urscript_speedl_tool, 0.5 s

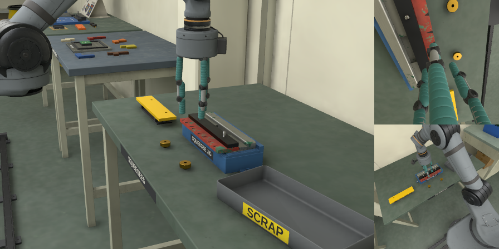R 23 353 1071, -1 100 0, -60 0 -80, 52. Base. Camera 467, 0 35 94, 100 0 0

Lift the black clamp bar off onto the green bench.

speedl(in_tool([0.050, -0.021, 0.058, 0.00, 0.00, 0.93]), a=5)
rq_move(151)
set_base([0.000, 0.000, 0.000])
